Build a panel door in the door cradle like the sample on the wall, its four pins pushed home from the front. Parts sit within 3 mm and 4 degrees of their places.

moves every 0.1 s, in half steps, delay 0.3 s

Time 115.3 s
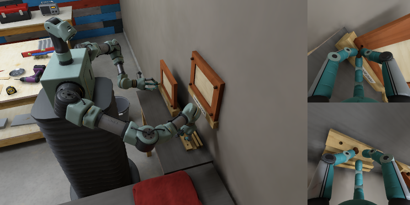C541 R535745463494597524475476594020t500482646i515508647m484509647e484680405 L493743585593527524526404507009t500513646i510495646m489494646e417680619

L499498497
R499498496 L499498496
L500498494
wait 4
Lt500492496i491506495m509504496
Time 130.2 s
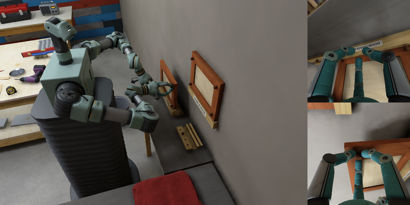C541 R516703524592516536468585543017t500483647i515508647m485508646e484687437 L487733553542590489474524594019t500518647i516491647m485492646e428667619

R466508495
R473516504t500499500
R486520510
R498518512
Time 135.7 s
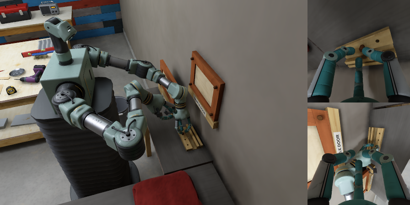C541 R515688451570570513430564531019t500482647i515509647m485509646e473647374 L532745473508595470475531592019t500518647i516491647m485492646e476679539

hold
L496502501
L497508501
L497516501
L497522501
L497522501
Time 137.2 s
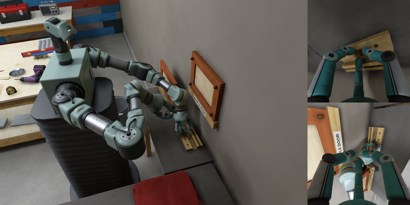C541 R514688451570570513430564531019t500482647i515509647m485509646e474647374 L532750473508595471475531592018t500517647i515491647m485492646e475682537

Lt500498499i496502498m504502498
Lt500494497i491505495m509505495
Lt500491494i487508491m513507491
Lt500490494m513507492
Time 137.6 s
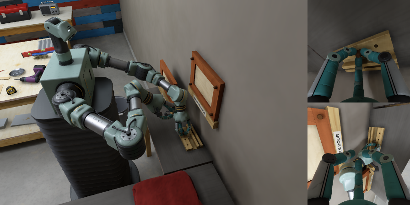C541 R514688451570571513430564531019t500482647i515509647m485509646e474647374 L532750473508595471475531592011t500513647i512493648m488493648e475682537

L496494501
L496480501
L496466501t500491496i487506493
L495456503504500495500
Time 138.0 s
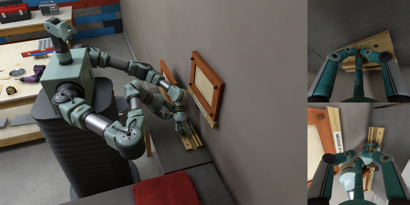C541 R515688451570571513430564531019t500482647i515509647m485509646e474647374 L532750473508595471475530592009t500512646i511494647m489494646e475682537

L492454504506500489500
L488460511512502481500
L482466515515502473500
L471472526517504466500
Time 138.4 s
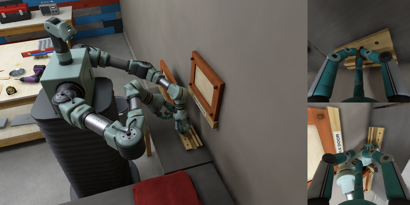C541 R515688451570571513430564531019t500482647i515509647m485509646e474647374 L531744473511595472476529593009t500512646i511494647m489494646e476679539

L461476536515506459500
L450480551514508456500
L443482562511508453500
L434484576508508450500
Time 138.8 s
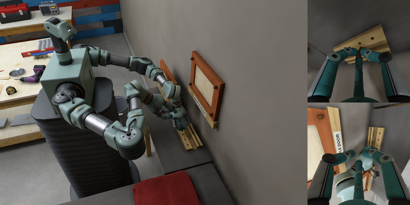C541 R515688451570571513430564531019t500482647i515509647m485509646e474647374 L528740477528594481483525596009t500512646i511494647m489494646e476676548

L428486586506508449500
L424486600504508447500
L423484610504508447500
L426480619502508446500e419536630
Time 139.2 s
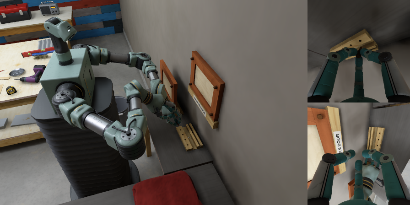C541 R514688451570571513430564531019t500482647i515509647m485509646e474647374 L521738487548586483493523597009t500512646i511494647m489494646e472678564

L431476625504506449500
L437470631506504449500
L442466637507502452500
R497498501 L449460646511502451500m512505494e383492624
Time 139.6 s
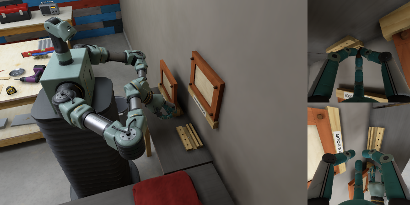C541 R514688451570571513430564531019t500482647i515509647m485509646e474647374 L509735508572567483504521598009t500512646i511494647m489494646e460684584

L453450653515500452500e380472621
L457440661521498452500e378454614
L459432663529498457500e372442606
L459424663536496459500e371430595
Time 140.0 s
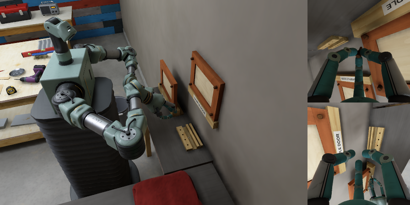C541 R514688451570570513430564531019t500482647i515509647m485509646e474648374 L502730527585550485509515599009t500512646i511494647m489494646e442684604

L459418663543496463500e366420585
L453416661550494468500e361414575
L448418658557496472500e355412561
L447424647560498475500
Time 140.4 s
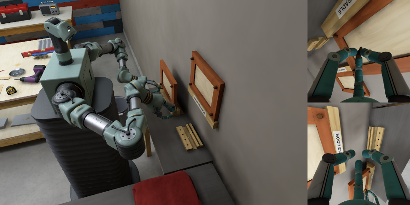C541 R514688451570570513430564531019t500482647i515509647m485509646e474648374 L496718553595532493509495600009t500512646i511494647m488494646e422674620

L454436630559500479500
L476456595546504481500
L501474561530506484500
L523488533516506490500
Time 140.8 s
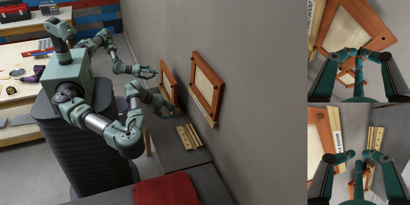C541 R514688452570570513430564531019t500482647i515509647m485509646e474648374 L488705579598518503504461592009t500512646i511494647m488494646e399661628

L534494517
L529496507
L518496504
hold
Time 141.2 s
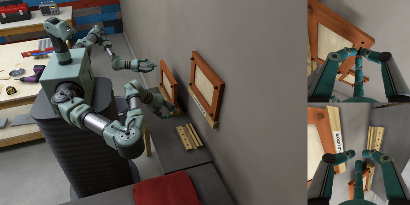C541 R515688452570571512430564531019t500482647i515509647m485509646e474648374 L491703585599512502505452587009t500512646i511494647m489494646e393658629

L502496501
hold
hold
L499498497
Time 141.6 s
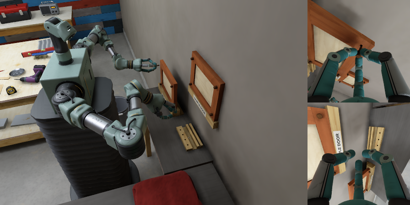C541 R514688452570571513430564531019t500482647i515509647m485509646e474648374 L493703586599512502505452587009t500512646i511494647m489494646e394658629

hold
hold
hold
hold
L497498495
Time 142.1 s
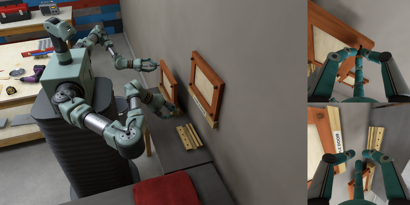C541 R514688452570571513430564531019t500482647i515509647m485509646e474648374 L493703586599512502505452588009t500512646i511494647m488494646e394658629

hold
L498498493
L499496496
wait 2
Li488506493m511505495
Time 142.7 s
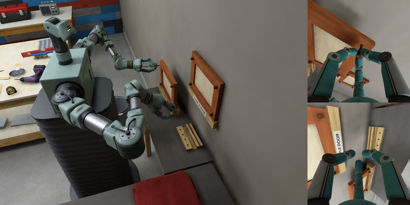C541 R514688452570571513430564531019t500482647i515509647m485509646e474648374 L493703585599512502505452588009t500512646i511494647m489494646e394659629

L503498499t500493496i490506494m509504496
L507498498t500494497i491505495m508503497
L509498499i492505495
L509496499t500496498i495503497m505501498
L508496501t500497499
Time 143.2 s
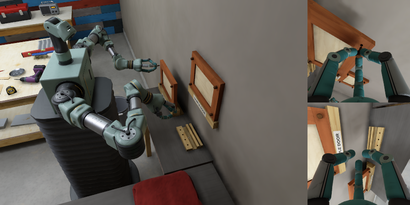C541 R514688452570571513430564531019t500482647i515509647m485509646e474648374 L493703585599512502505452588009t500512646i511494647m488494647e395659629

L508496501m504502498
L508498501i494503497
L508498501i494502497
L508498502
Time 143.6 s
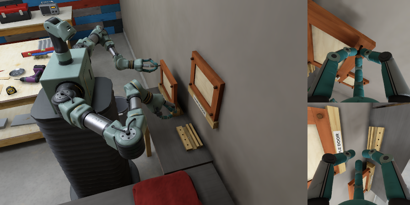C541 R514688452570571513430564531019t500482647i515509647m485509646e474648374 L495703585599512502505452588011t500513646i512494647m488493647e396659628

L508496502
L510496501
L510496501
L510496501
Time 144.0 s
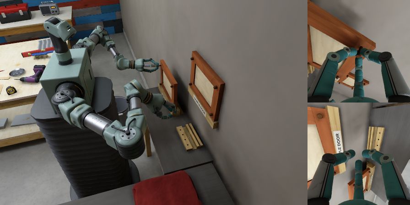C541 R514688452570571513430564531019t500482647i515509647m485509646e474648374 L496703586599512502505452587011t500513646i511493647m488493647e397659628

L510498501
L508498501
hold
hold
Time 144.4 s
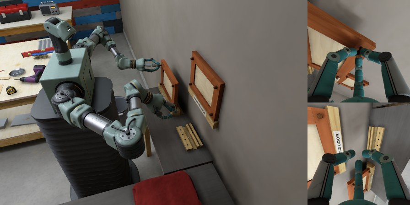C541 R514688452570571513430564531019t500482647i515509647m485509646e474648374 L498703586599512502505452588011t500513646i511493647m488493647e398659628

hold
L496496499
hold
L492498498
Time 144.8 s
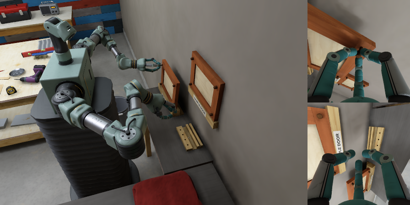C541 R514688452570571513430564531019t500482647i515509647m485509646e474648374 L499703587599512502505452587011t500513646i511493647m488493647e398659628

L490498497
L487498496
L487498496
L487498496
L487498496
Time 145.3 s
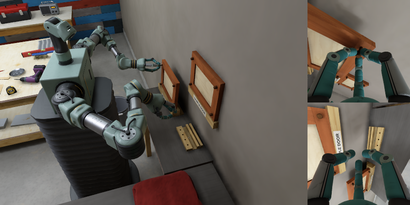C541 R514688452570571513430564531019t500482647i515509647m485509646e474648374 L498703586599512502505452588011t500513646i511493647m488493647e398659628

L487498496
L485498495i495502498m505502498
L485498495
L487498496
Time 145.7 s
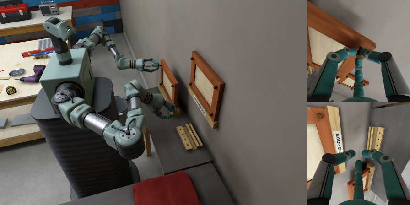C541 R514688452570571513430564531019t500482647i515509647m485509646e474648374 L496703586599512502505452587011t500513646i511493647m488493647e397659628

L487496496
L487496496
hold
hold
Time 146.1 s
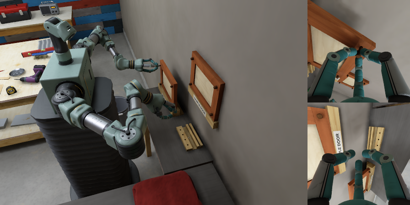C541 R514688452570571513430564531019t500482647i515509647m485509646e474648374 L495703585599512502505452588011t500512646i512493647m488493647e396659628

L495496496
hold
hold
hold
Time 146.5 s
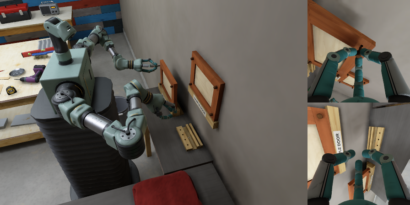C541 R514688452570571513430564531019t500482647i515509647m485509646e474648374 L493703585599512502505452588011t500512646i512493647m488493647e395659629

hold
L501496498
L503496499
L506496500
L506496500
L508496501
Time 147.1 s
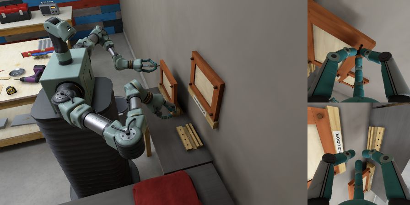C541 R514688452570571513430564531019t500482647i515509647m485509646e474648374 L493703585599512502505452588011t500512646i512493647m488493647e395659629

L506496500
L508498501
L508498501
L508498502
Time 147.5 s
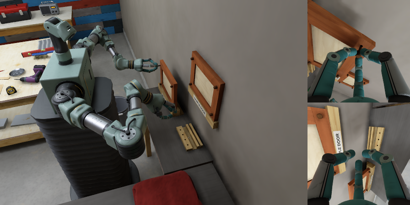C541 R514688452570571513430564531019t500482647i515509647m485509646e474648374 L495703585599512502505452587011t500512646i512493647m488493647e396659628

L510496503
L510496503
L512496502
L510498501
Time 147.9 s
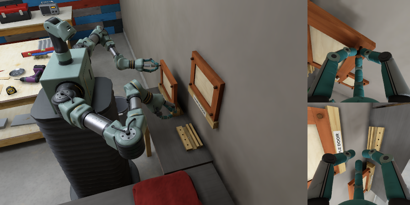C541 R514688452570571513430564531019t500482647i515509647m485509646e474648374 L496703586599512502505452588011t500512646i512493647m488493647e397659628

L510498503
L506498502
hold
L501498498
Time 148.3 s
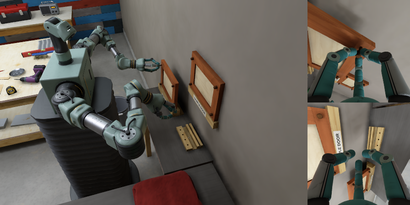C541 R514688452570571513430564531019t500482647i515509647m485509646e474648374 L498703586599512502505452588011t500512646i512493647m488493647e398659628

hold
hold
Lm506502497
hold
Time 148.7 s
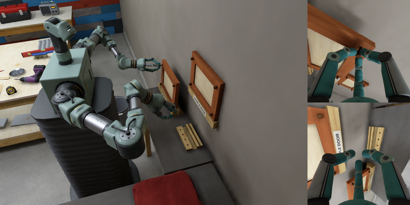C541 R514688452570571513430564531019t500482647i515509647m485509646e474648374 L499703587599512502505452588011t500512646i512493647m488493647e398659628

hold
L494496498
L492496498
L489496496
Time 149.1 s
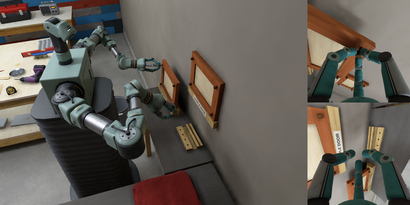C541 R514688452570571513430564531019t500482647i515509647m485509646e474648374 L499703587599512502505452588011t500512646i512493647m488493647e398659628

L487498494
L487498494
L487496496
L487496496
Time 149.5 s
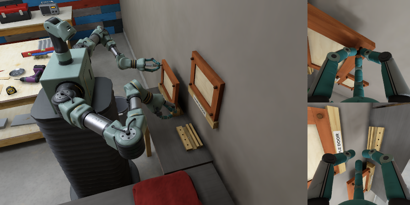C541 R514688452570571513430564531019t500482647i515509647m485509646e474648374 L498703586599512502505452588011t500512646i512493647m488493647e397659628

L487496496
L487496494
L487496494
L487496494
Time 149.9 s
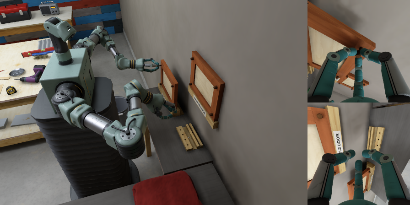C541 R514688452570571513430564531019t500482647i515509647m485509646e474648374 L496703586599512502505452588011t500512646i512493647m488493647e396659628

L487498496
L487498496
L489498496i494503497m506503497
L491496495
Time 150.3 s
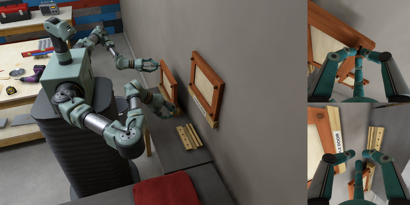C541 R514688452570571513430564531019t500482647i515509647m485509646e474648374 L495703585599512502505452587011t500512646i512493647m488493647e395659628

hold
Lt500496498i493502497
hold
hold
